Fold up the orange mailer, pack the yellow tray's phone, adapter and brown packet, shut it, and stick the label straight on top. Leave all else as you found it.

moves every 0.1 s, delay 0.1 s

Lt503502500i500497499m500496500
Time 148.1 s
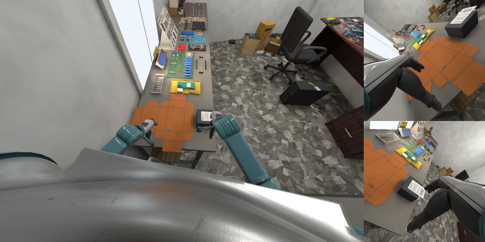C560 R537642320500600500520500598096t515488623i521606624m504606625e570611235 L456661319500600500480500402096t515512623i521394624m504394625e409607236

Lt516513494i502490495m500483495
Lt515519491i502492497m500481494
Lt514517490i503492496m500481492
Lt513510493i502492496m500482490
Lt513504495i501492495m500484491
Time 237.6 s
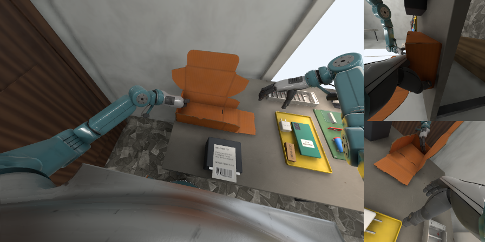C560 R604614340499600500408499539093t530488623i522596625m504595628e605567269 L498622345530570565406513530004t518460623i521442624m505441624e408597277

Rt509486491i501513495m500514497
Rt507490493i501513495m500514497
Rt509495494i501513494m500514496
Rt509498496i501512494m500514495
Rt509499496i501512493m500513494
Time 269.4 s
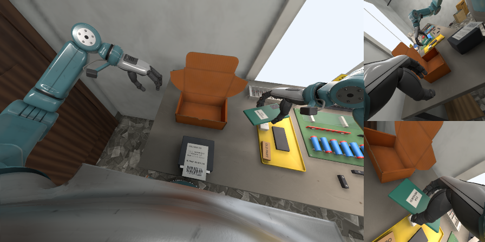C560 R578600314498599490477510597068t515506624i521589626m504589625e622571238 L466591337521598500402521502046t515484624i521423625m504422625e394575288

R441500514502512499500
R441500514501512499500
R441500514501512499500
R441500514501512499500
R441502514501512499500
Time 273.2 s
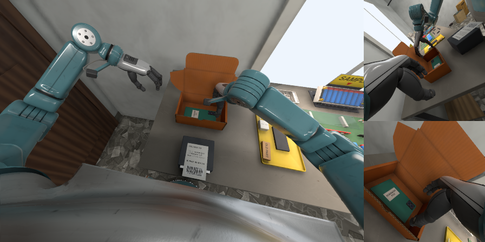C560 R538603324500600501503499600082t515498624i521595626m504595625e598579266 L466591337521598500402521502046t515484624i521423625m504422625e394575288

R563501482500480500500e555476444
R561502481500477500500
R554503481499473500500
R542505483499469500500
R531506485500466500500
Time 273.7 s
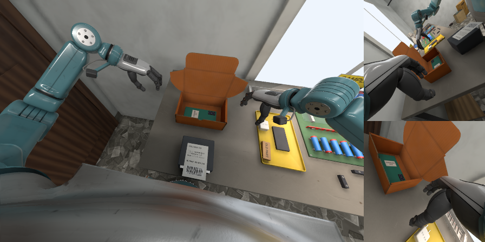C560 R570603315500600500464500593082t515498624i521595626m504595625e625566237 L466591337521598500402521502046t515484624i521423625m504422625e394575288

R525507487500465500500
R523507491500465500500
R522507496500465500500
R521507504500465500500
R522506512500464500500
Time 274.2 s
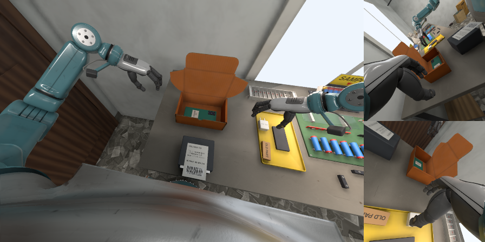C560 R584607309500600500416500555082t515498624i521595626m504595625e628561231 L466591337521598500402521502046t515484624i521423625m504422625e394575288

R517504513500472500500
R508502507500486500500
R502501501500496499500
hold
hold
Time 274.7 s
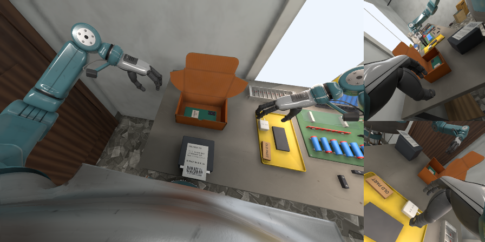C560 R591608313499600500402499520082t515498624i521595626m504595625e624564242 L466591337521598500402521502046t515484624i521423625m504422625e394575288

R501510500t500504500i500498500m500497500
R501519500t500509500i500492500m500491500
R501522500t500513500i500489500m500488500
R500518500t500512500i500489500m500488500
R500513500500501500500t500505500i500496500m500495500
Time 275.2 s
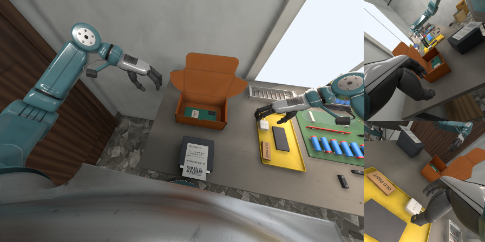C560 R591615313500600500402500520066t515506624i521588626m504587625e623566242 L466591337521598500402521502046t515484624i521423625m504422625e394575288

R500511500t500504500i500496500m500496500
R500509500t500501500i500498500m500499500
R500508500t500508500i500494500m500497500
R500507500t500499500i500499500m500499500
R500507500t500508499i500495499m500496499
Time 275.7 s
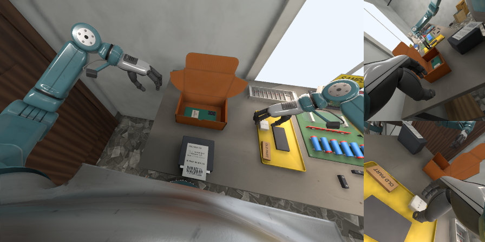C560 R591620313500600500402500521051t515514624i521580626m504580625e622569242 L466591337521598500402521502046t515484624i521423625m504422625e394575288

Rt500498500i500501500m501500500
R500502499i500501500m500501500
hold
R500500500
hold
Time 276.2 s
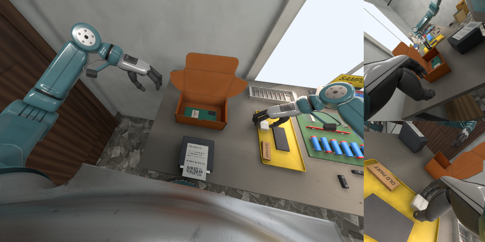C560 R591622313500600500402500521050t515515624i521579625m504580625e622569242 L466591337521598500402521502046t515484624i521423625m504422625e394575288

Rt500506500i500494500m500495500
Rt500512500i500489500m500489500
Ri500488500m500488500
Rt500503500i500498500m500499500
Rt501506498i500498499m500501499
Rt501513497i500494498m500500499
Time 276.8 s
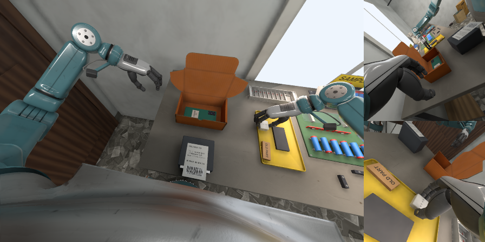C560 R591622313500600500402500521036t515521625i521572626m504572625e622569242 L466591337521598500402521502046t515484624i521423625m504422625e394575288

Rt501514497i500492498m500497499
Rt501514497i499489498m500494499
Rt501514497
Rm500494499
hold
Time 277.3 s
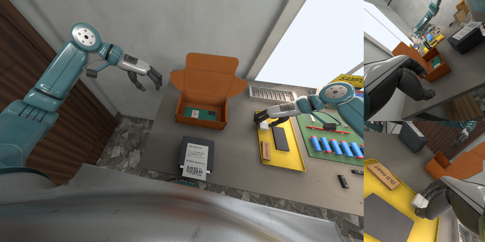C560 R591622313500600500402500521033t515523624i521571625m504572625e622569242 L466591337521598500402521502046t515484624i521423625m504422625e394575288

hold
R500497500
R500493500
R500488500
R500484500
R500477500
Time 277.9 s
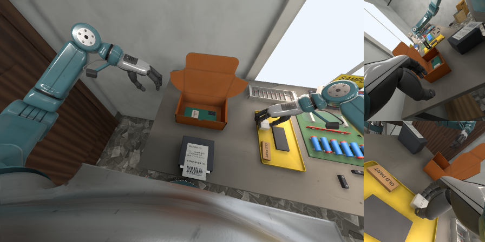C560 R591620313500600500402500520033t515523624i521571625m504572625e622568242 L466591337521598500402521502046t515484624i521423625m504422625e394575288

R500468500
R500471500
R500485500
hold
hold
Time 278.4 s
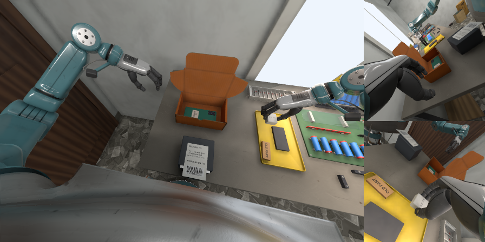C560 R591608313500600500402500521033t515523624i521571625m504572625e624565242 L466591337521598500402521502046t515484624i521423625m504422625e394575288

R492497494498512500500e506494488
R483495488495525500500e511490477
R479494489495531500500
R479494495496531499500
R480493502497531499500
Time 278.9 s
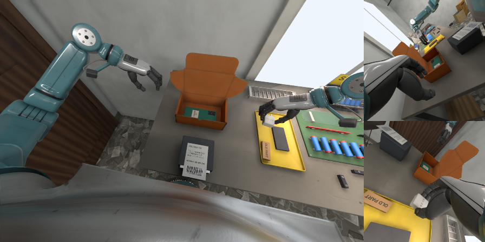C560 R585606310500600495412502547033t515523624i521571625m504572625e627562235 L466591337521598500402521502046t515484624i521423625m504422625e394575288

R480493507497532499500
R480493511497532499500
R477493514498532498500
R469494516499531498500
R461495517499529498500
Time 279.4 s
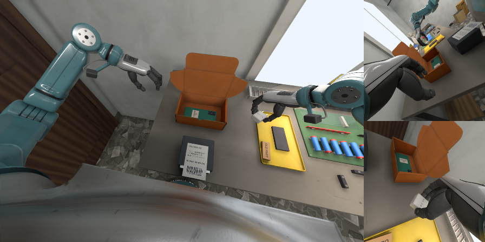C560 R575603313499600490451508587033t515523624i521571625m504572625e626562237 L466591337521598500402521502046t515484624i521423625m504422625e394575288

R452496517500524498500
R445499516501518499500
R441500515501515499500t500515497
R441500515501514499500
R441501514501513499500
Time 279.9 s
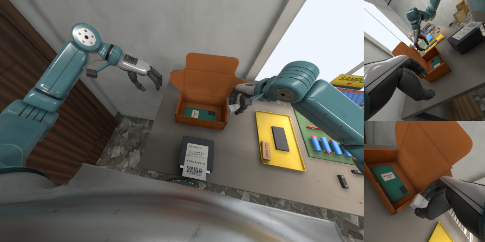C560 R549601321498600491490509599033t515523624i521571625m504572625e610571260 L466591337521598500402521502046t515484624i521423625m504422625e394575288

R441501514501512499500e445504538
R441502514502512498500e443500534
R444505514502512498500e446492530
R456520510503510499500e460498517
R471534506504507499500e474508504
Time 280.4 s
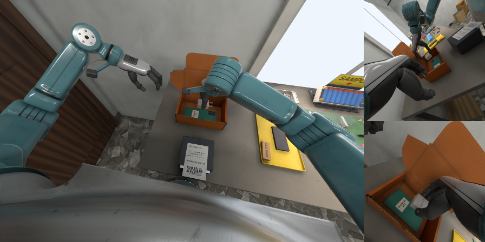C560 R518603329499600493513507599033t514523624i521571625m504572625e581573280 L466591337521598500402521502046t515484624i521423625m504422625e394575288

R486536502504503500500
R496528501503500500500
R500521499502499500500
R500516499502500500500
R500510500
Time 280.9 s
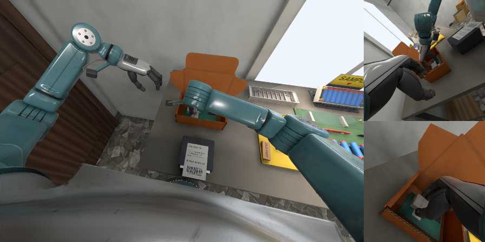C560 R510617331500600499519501598033t514523624i521571625m504572625e573578279 L466591337521598500402521502046t515484624i521423625m504422625e394575288

hold
hold
hold
Rt500508499i500495499m500497499
Rt501500500i500499500m500499500
Rt500499500i500501500m500501500
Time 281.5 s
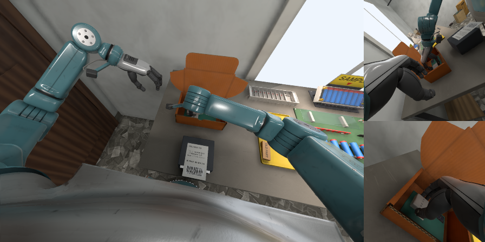C560 R510620331500600500519500598034t514523624i521571625m504572625e573579278 L466591337521598500402521502046t515484624i521423625m504422625e394575288

Rt500499500i500502500m500502500
Rt500499500i500503500m500503500
Rt500498500i500503500m500503500
Rt500495500i500504500m500504500
Rt500496500
hold
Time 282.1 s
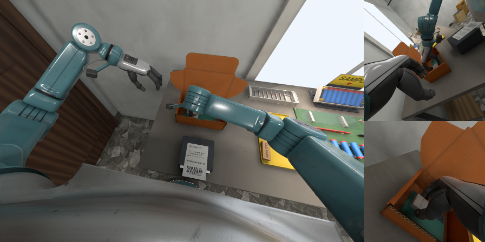C560 R510620331500600500519500598042t515519625i521575626m504576625e573579278 L466591337521598500402521502046t515484624i521423625m504422625e394575288

hold
R500496500
R500489500
R501479500499500500500
R502470500497500500500
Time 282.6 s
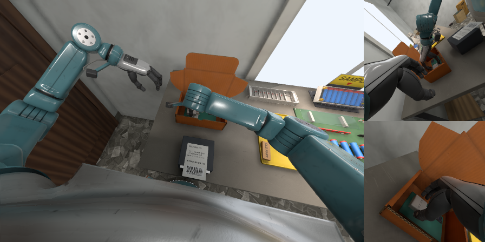C560 R511617331500600500519500598046t514516625i521577626m504578625e574578279 L466591337521598500402521502046t515484624i521423625m504422625e394575288

R513467497497497501500e515484505
R533470492497493501500e537485496
R550479488498490501500e554490484
R558490486499488501500e561493473
R561497485499487501500
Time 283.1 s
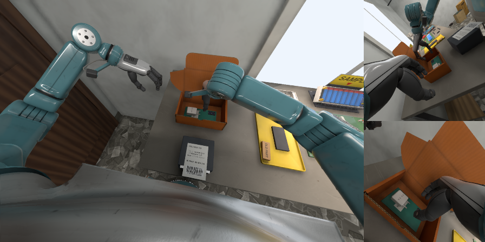C560 R526603327499600496508504600046t514516625i521577626m504578625e586572278 L466591337521598500402521502046t515484624i521423625m504422625e394575288

R561499484498487501500
R561500484499487500500
R561500484499487500500
R558500480499485501500
R553501471499481501500
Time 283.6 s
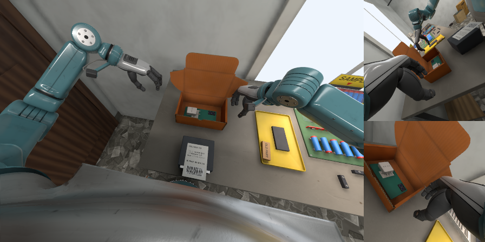C560 R558602319499600494484506599046t514516625i521577626m504578625e616567255 L466591337521598500402521502046t515484624i521423625m504422625e394575288

R542504458500477501500
R527506447500473501500
R517507442501470502500
R512507440501469502500
R512509448501469501500
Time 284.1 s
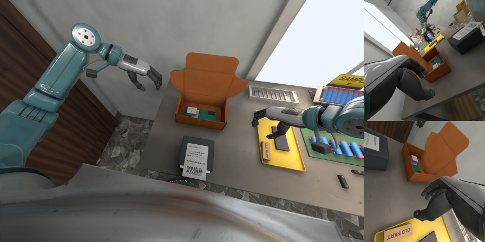C560 R574605294499600495441503581046t514516625i521577626m504578625e632552223 L466591337521598500402521502046t515484624i521423625m504422625e394575288

R515511462501468501500
R518513482502467501500
R521515502503466500500
R517512510503473500500
hold
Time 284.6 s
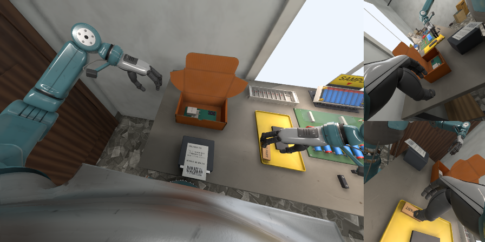C560 R583611283500600499407500536046t514516625i521577626m504578625e633545212 L466591337521598500402521502046t515484624i521423625m504422625e394575288

R502501501500496500500
hold
hold
hold
hold
